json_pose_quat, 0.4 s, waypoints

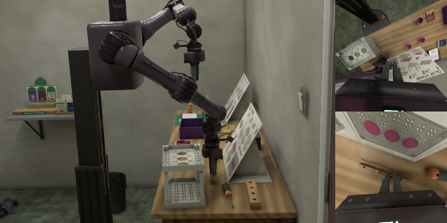R 423 51 36, 0 0 -100, 43 -90 0, 9. L 356 152 448, 0 0 -100, 47 88 0, 10. Base. Camera 419 -1874 787, -9 97 -23, 100 8 -5
{"right": {"position": [0.423, 0.051, 0.036], "rotation": [0.001, 0.976, 0.219, 0.001], "gripper": 0.009}, "left": {"position": [0.356, 0.152, 0.448], "rotation": [0.002, -0.243, -0.970, 0.000], "gripper": 0.010}, "base": [0.000, 0.000, 0.000]}

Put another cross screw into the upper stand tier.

{"right": {"position": [0.471, 0.003, 0.169], "rotation": [0.001, 0.901, 0.434, 0.000], "gripper": 0.000}, "left": {"position": [0.357, 0.149, 0.442], "gripper": 0.000}}
